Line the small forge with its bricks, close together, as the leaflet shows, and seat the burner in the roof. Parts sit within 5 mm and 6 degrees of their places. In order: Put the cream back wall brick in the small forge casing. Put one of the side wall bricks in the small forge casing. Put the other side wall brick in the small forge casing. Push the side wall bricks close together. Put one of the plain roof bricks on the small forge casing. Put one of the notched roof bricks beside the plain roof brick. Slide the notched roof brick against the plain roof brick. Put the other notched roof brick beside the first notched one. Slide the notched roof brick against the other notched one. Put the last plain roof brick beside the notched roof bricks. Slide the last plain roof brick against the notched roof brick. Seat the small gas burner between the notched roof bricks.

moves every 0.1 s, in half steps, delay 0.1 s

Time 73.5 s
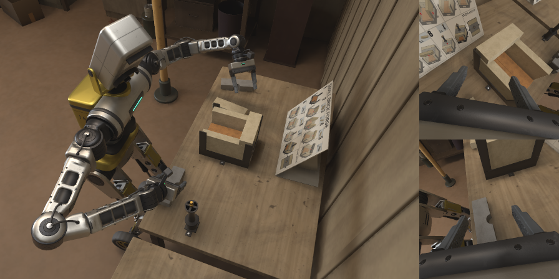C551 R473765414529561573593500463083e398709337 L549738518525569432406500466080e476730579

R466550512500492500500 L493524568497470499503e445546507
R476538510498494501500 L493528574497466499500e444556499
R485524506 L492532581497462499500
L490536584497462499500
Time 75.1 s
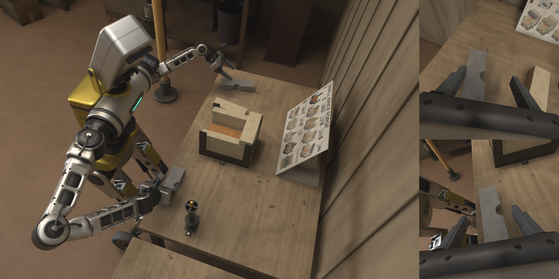C551 R466775416525562574595500468083e398711337 L539771586578561489485500401083e434762568

L495522526502488499500
R500500500
hold
hold
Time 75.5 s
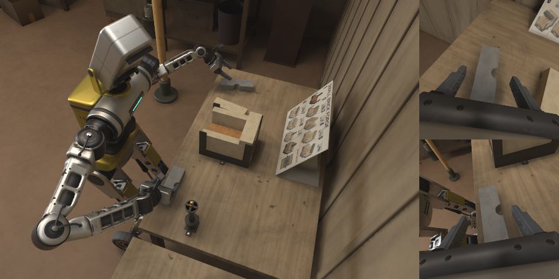C551 R466775416525562574595500468083e398711337 L539775591579561495493501400083e432763566

L511510500
L523522499
L539536500498498501500
L547548498
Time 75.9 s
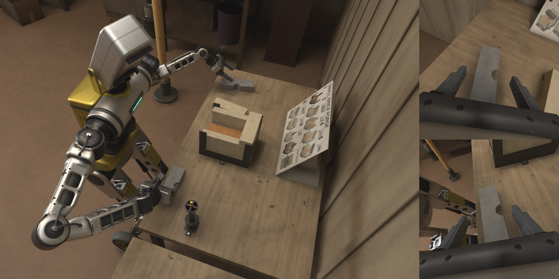C551 R466775416525562574595500468083e398711337 L542778591579561495493501400083e434764566

L551552497
L547548498500500500492
L539538500
L530530499501498497494
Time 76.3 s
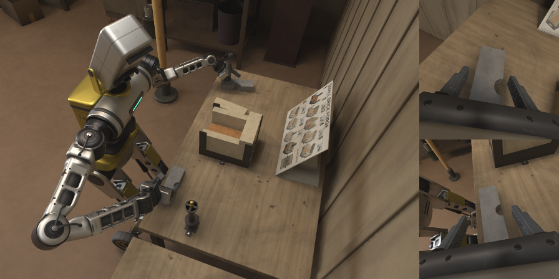C551 R466775416525562574595500468083e398711337 L553789591579561494493500400075e443765565

L523522497
L518518497500500500500
L511510500
L504504500
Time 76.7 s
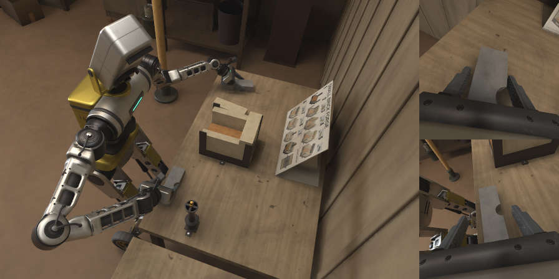C551 R466775416525562574595500468083e398711337 L557793590579561495494500400069e448766563

L500500500
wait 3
L500500500500500500460
L500500500500500500460
L500500500500500500460
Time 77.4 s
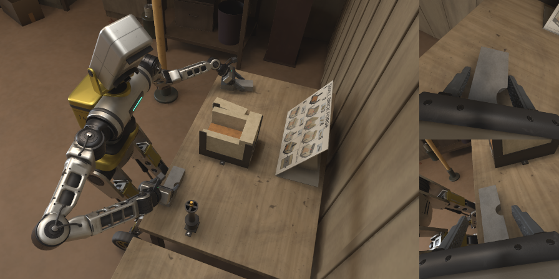C551 R466775416525562574595500468083e398711337 L558793591579561495494500400061e449766563

L500500500500500500490
L500494500500500500490
L500480500500500500490
L499458498
L499434492500504500500e496482523
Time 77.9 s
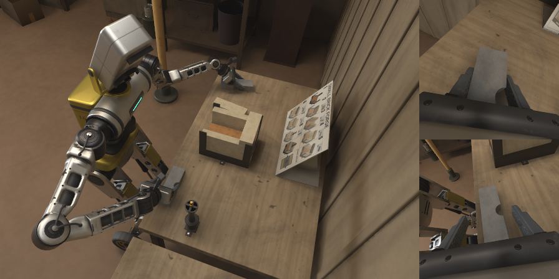C551 R466775416525562574595500468083e398711337 L557792590579561495494500400057e448766563

L495432472500512500500
L490446444500526500500
L486460422501534502500
L485460415501536502500
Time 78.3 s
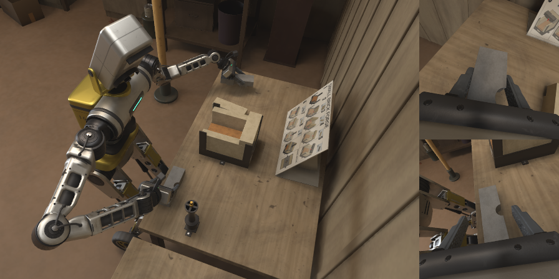C551 R466775416525562574595500468083e398711337 L556780584578561488484500401057e447763567

L485458415498538501500
L485458415498538501500
L484456416501538502500
L484454416501538502500e516480517
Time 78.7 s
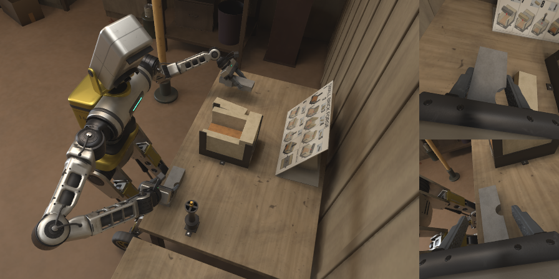C551 R466775416525562574595500468083e398711337 L553772566571562467458500409057e447761569

L482452419500538500500e520478518
L482452419500538500500
L482452419500536500500
L482454419500536500500
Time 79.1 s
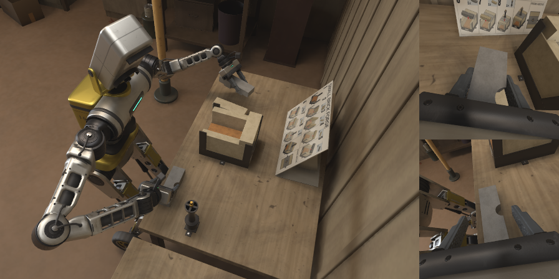C551 R466775416525562574595500468083e398711337 L550762548559563449434500424057e451757572

L481456419501538502500
L481456419501538502500
L481458421500536500500
L481460421500536500500
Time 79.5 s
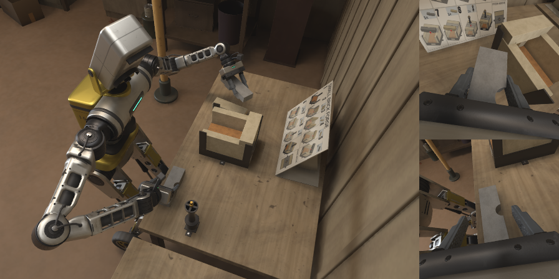C551 R466775416525562574595500468083e398711337 L546752530542563435416500445057e460752574

L479462422502536499500
L480464424502536499500
L480468424500536500500
L482472423500536500500
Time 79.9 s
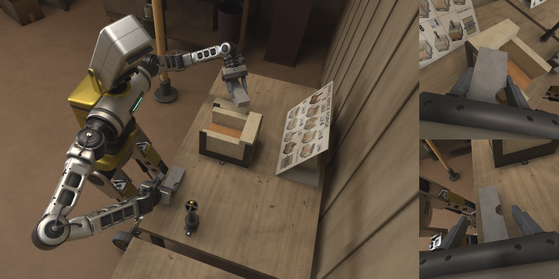C551 R466775416525562574595500468083e398711337 L542745513523564427405500470057e470746574

L479478422500536500500
L479484422500536500500
L480492424500536500500
L481500426502536499500
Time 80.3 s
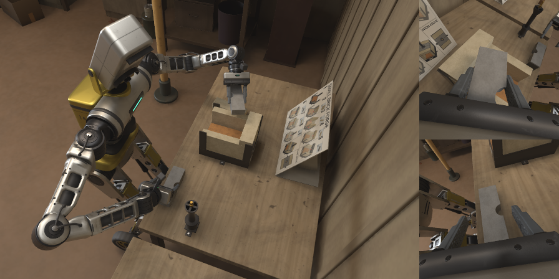C551 R466775416525562574595500468083e398711337 L538740496502565424400500497057e483744567

L482512428502536499500
L481524432500534500500
L485528446500526500500
L490528463502518499500
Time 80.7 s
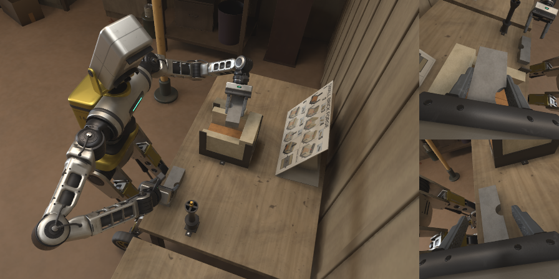C551 R466775416525562574595500468083e398711337 L534743480481565426403500524057e493745555

L494520481502510499500
hold
L500500500
hold
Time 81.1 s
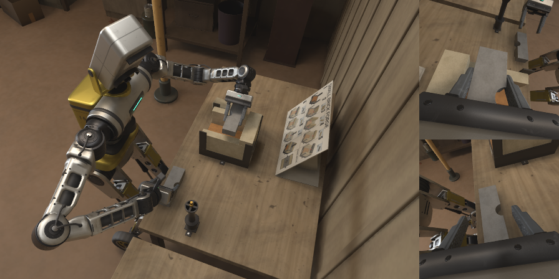C551 R466775416525562574595500468083e398711337 L532748475475566429406500533057e495747550

hold
L503514501
L504528500
L504536500
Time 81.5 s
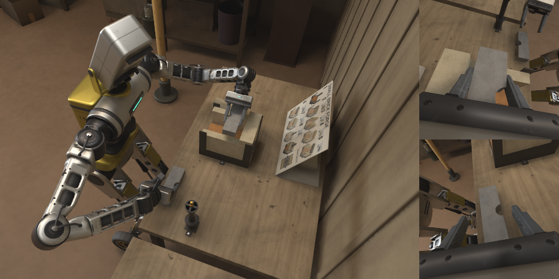C551 R466775416525562574595500468083e398711337 L533750475475566429406500533057e494747550

L502534499
L499526496
L498516494498500501500
L499508496496500501500
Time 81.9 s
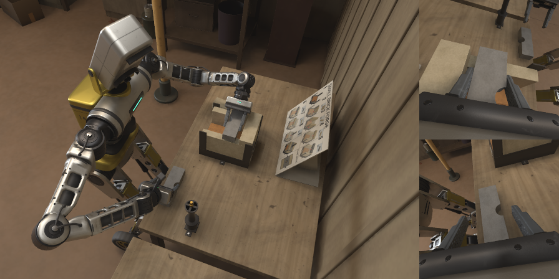C551 R466775416525562574595500468083e398711337 L533757474475565429406500533057e492750551

L500504500496500501500
L501502502496500500500
L501502502496500500500
L501504502496500501500
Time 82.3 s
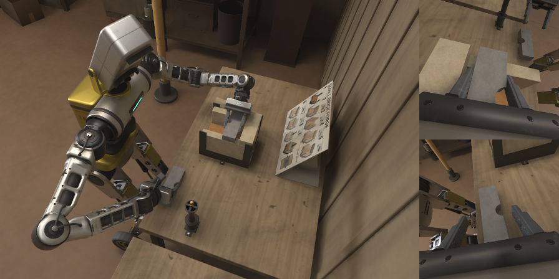C551 R466775416525562574595500468083e398711337 L533758474475563426406500533057e491751551

L501504502496500501500
L501502502
hold
hold
L501502502501500502510
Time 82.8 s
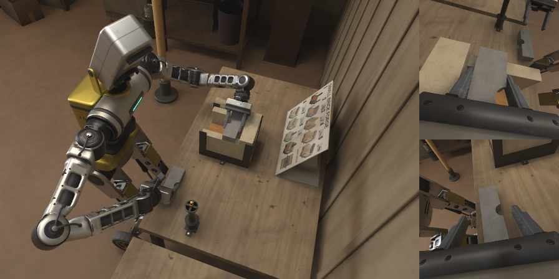C551 R466775416525562574595500468083e398711337 L533759474474561425406501533057e490752551

L501502502501500502506
L500502500
hold
L500498500499500496500
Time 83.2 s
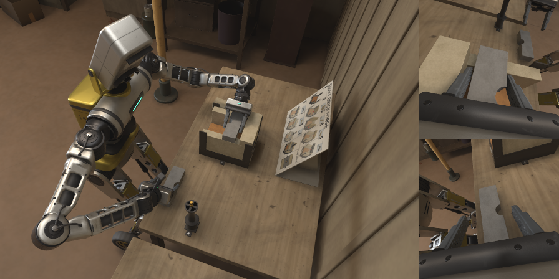C551 R466775416525562574595500468083e398711337 L533759474474561425406500533063e490752551

L500496500497500493500
L501492504496500489504
L501488504493500483500
L501486504494500479503
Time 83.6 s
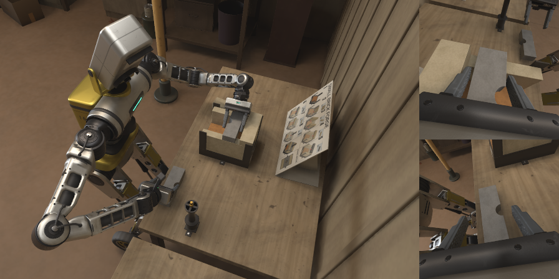C551 R466775416525562574595500468083e398711337 L533758475478560423406507533067e489752552

L502484506493500477500
L504486505491500478503
L505488502492500480500
L508492499495500487500
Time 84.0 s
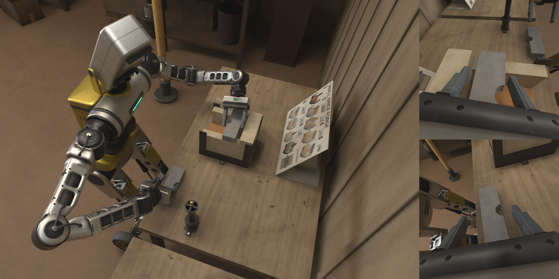C551 R466775416525562574595500468083e398711337 L534755476488559420408525532073e486753555

L516494496498500494500
L519498493
L520500492
L519502493
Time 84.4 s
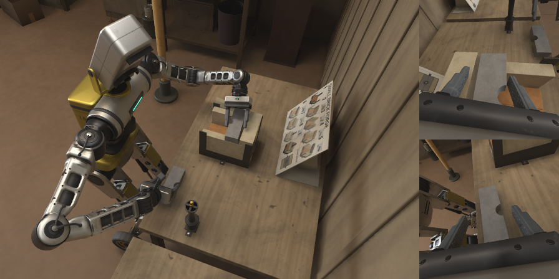C551 R466775416525562574595500468083e398711337 L537754475490558419410529531073e487753554

L516500496
L510500498
L506500498499500498500
hold
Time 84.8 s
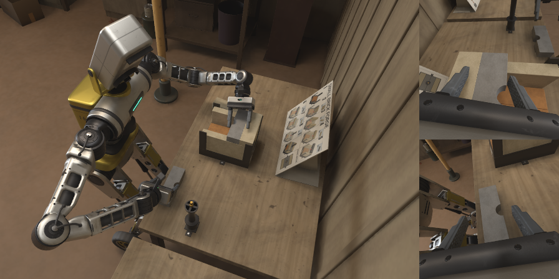C551 R466775416525562574595500468083e398711337 L539754474490558419410528532073e489752552

hold
R504510509 L496490501501498502500
R508524520e539504495 L491478504503498507503
R512538534500498500500 L490460506506498515500
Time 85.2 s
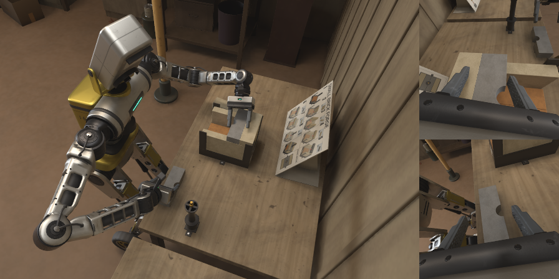C551 R467777418525562575595500468083e400712337 L539752474490558419409527532074e489752552

R517548543 L494450513508494520500
R517552547 L494458533507482517500
R515546543500500500492 L489474554504470509500
R510536535 L487484565502464506500e447500562
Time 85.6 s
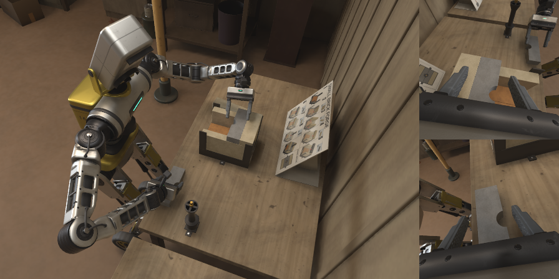C551 R470787427525562575595500469083e415715337 L537743479490561421404515523076e492747554

R509528527500500500491e539522510 L490490566501462504503
R507524519e528522510 L489496565501462504500
R507520517e523518508 L488498567501464504500
R504512509 L490500566500464504500
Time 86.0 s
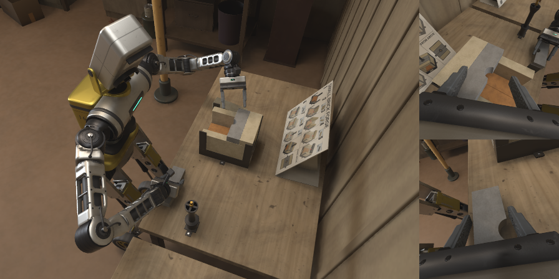C551 R472793433524561575595500469069e425720340 L534741494511562422401512495079e479747568

L490504566500462504500
L488508567500462504500
L488512567502464506503e437526508
L488516567500464506500
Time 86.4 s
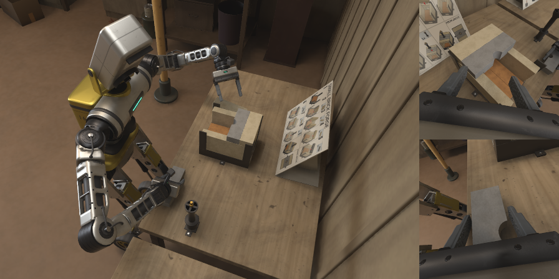C551 R472794433525561575595500469069e427721340 L532742509531562428406509468079e463747576

L489520569500464504500
L487526570500464504500
L487534570500462504500
L489542569500462504500
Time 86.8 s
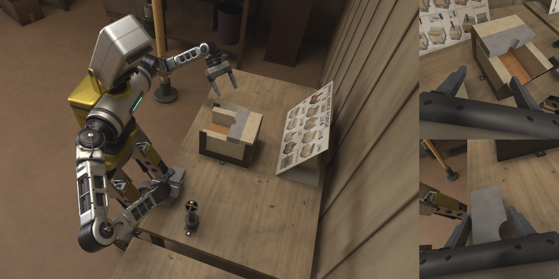C551 R472794433525562575595500469069e427721340 L529747524547563438418505443082e450755575

L487550570500464504500
L487560570498464505500
L486570568498464505500
L488580561500466504500
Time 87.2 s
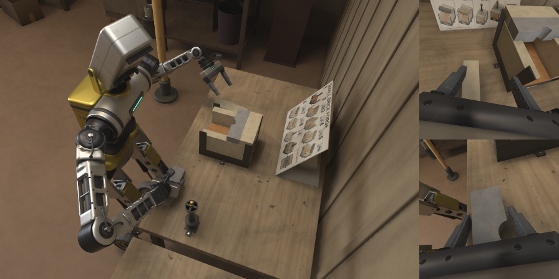C551 R472794433525562575595500469069e427721340 L526759539560564452437502422082e434762568

L490582551499472503500
L493566535499482503500
L496544521501490502500
L497522510
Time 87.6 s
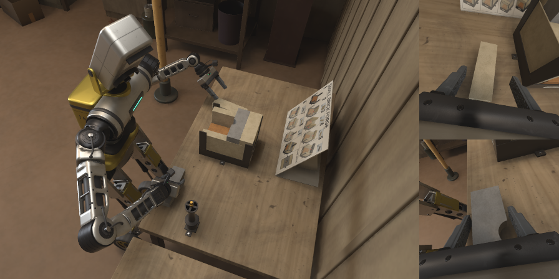C551 R472794433525562575595500469069e427721340 L524774549567565463452500413082e423767559

L499506503500498500500
L500500500
hold
R500500500500500500460
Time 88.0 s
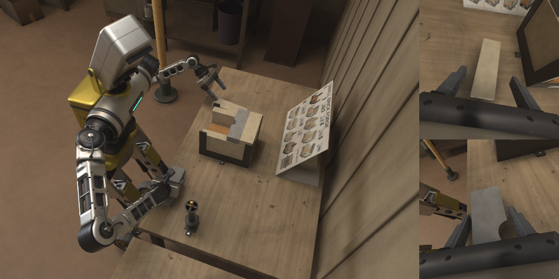C551 R472794433525562575595500469069e427721340 L524776550567565464453500412082e421767557

R500500500500500500460
R500500500500500500460
R500500500500500500490
R500498500500500500490
R500486500500500500490e490498497
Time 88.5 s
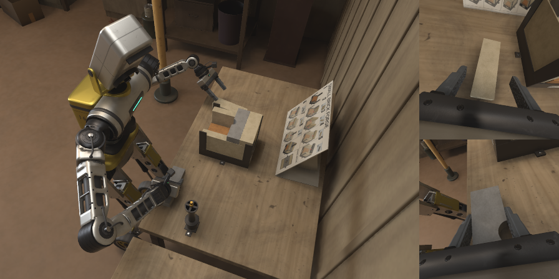C551 R472794433525562575595500469057e427721340 L524776549567565464453500412082e421767557

R501470502e483496496
R503448501e477484492
R506430504
R525422518
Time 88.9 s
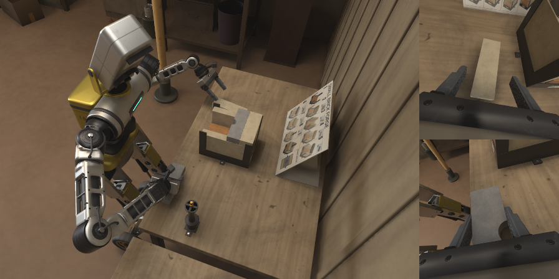C551 R472786434525562575595500469057e424720339 L524775549567565464453500412082e421767557

R545420536 L500500500
R552420548498500501500
R549422553
R541420559e575466526
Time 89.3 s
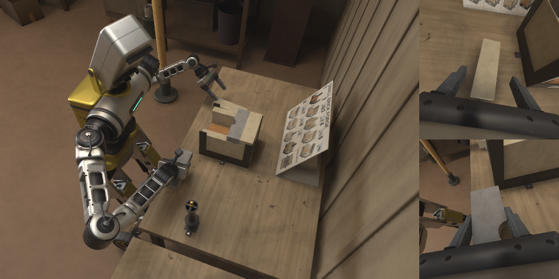C551 R481769442524563574595500469057e431715340 L524775549567565464453500412082e421767557

R533420562500502500500
R528420564498502501500
R529422566
R541430565
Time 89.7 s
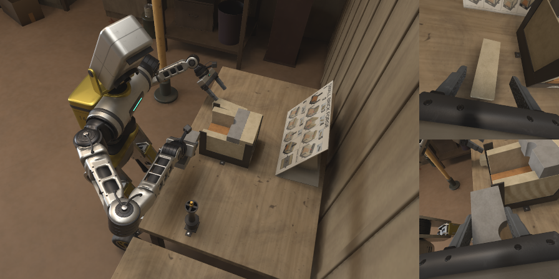C551 R488752455525563573595500468057e447707347 L524775549567565464453500412082e421768557

R557440566498500501500
R565450566e568462568
R570458567
R574468567500502500500
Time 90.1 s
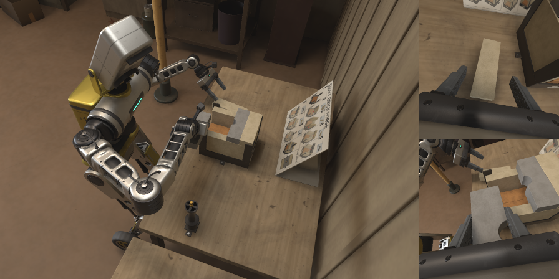C551 R501740470524564573595500468057e463699360 L524776549567565464453500412082e421768557

R577480568498502501500
R574496572
R570512573497502499500
R559534567
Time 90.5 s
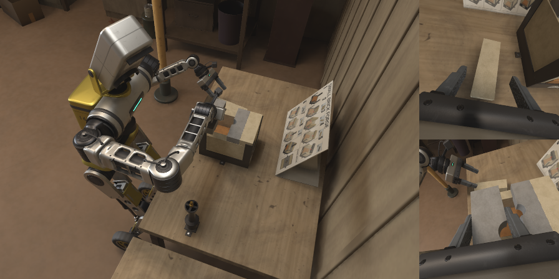C551 R516737486524565572595501468057e475698377 L524775549567565464453500412082e421768557

R544550556
R525548535
R512536519
R506520504
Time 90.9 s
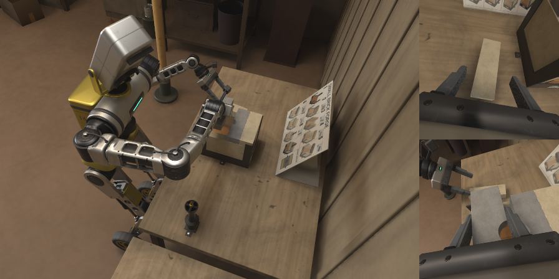C551 R524746497525566571594500467057e481704392 L524775549567565464453500412082e421768557

hold
R501500497498500501500
hold
hold
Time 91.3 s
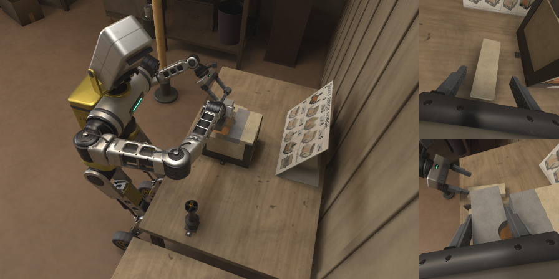C551 R525748498525566571594500467057e481706393 L524775549567565464453500412082e421768557

R501514497
R503528497
R503536497
R504534499
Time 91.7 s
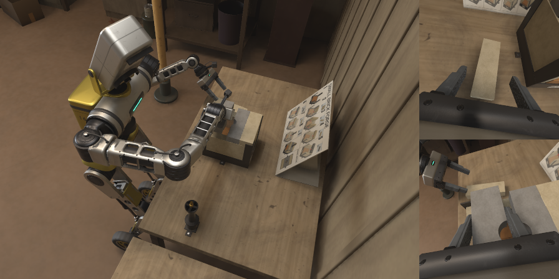C551 R525752497525566571594500467057e481707393 L524775549567565464453500412082e421768557

R503526501
R502516506502500499500
R501510504504500499500
R500504500504500499500
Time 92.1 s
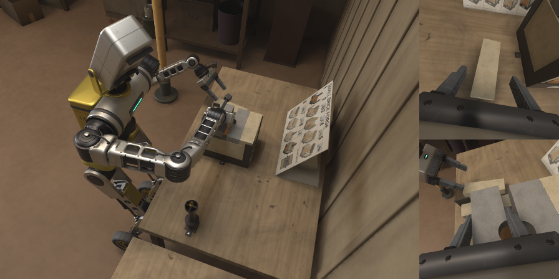C551 R526758498525565572594500467057e481711394 L524775549567565464453500412082e421768557

R499502496504500499500
R499502496504500499500
R499504498504500499500
R499504498504500499500
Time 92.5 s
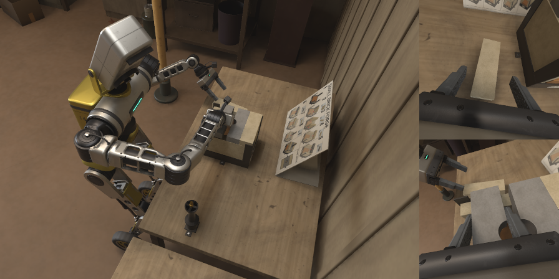C551 R526759497526563574594500467057e481713393 L524775549567565464453500412082e421768557

hold
hold
hold
R500502500500500500510
R500502500500500500506
